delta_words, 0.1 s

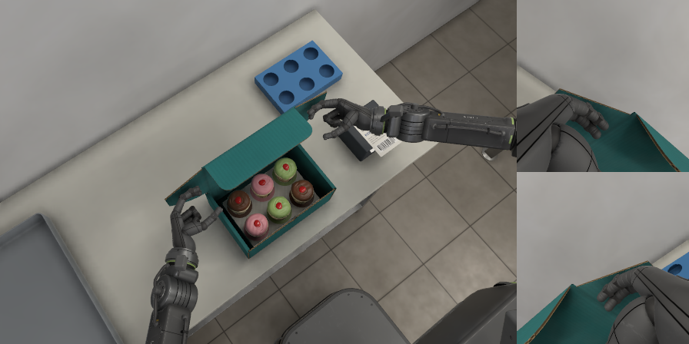R 141 887 428, -89 8 -45, -43 18 89, 54, tips 12 4 104, 20 73 105, 5 69 105, -8 34 55, -18 33 49. L -105 887 247, 69 9 72, 72 -19 -67, 52, tips 12 -6 104, 19 -72 105, 5 -70 105, -8 -34 55, -18 -33 49. Base. Camera 1139, 0 94 33, 100 -1 0

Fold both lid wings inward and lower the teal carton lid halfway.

R right 4 away 1 tipaway 0 open 10t501497501i500505500m500508500r500500500l500500500 L left 3 up 1 near 3 tipaway 0 open 10t501504501i500496500m500493500r500500499l500500500
